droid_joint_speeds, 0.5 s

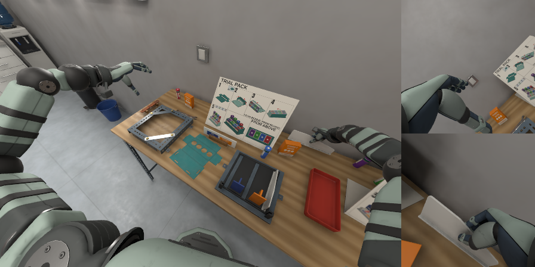R joints 110 31 7 52 4 -19 -8, 679 -444 89, 7 16 -98, 91 -41 0, 0, tips 12 32 104, 20 43 106, 4 44 105, -8 34 52. L joints 100 80 111 96 45 -14 -84, 565 354 371, 51 -33 -80, -74 31 -60, 81, tips 13 10 103, 18 -89 104, 3 -89 105, -11 -90 102. Torso joints 765. Base. Camera 132 18 635, 64 15 -75, 23 -97 0

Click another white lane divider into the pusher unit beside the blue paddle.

[0.60, -0.03, -0.17, 0.10, -0.17, -0.63, -0.38, 1.00, 0.000, 0.000, 0.000, 0.000, 0.000, 0.000, 0.000, 0.000, 0.000, 0.000, 0.000, -0.003, 0.00, 0.00, 0.00, 0.00, 0.00, 0.00, 0.00, 0.00, 0.000, 0.000, 0.000, 0.000, 0.000, 0.000, 0.000, 0.000, 0.000, 0.000, 0.000, 0.000, 0.000, 0.000, 0.000, 0.000]
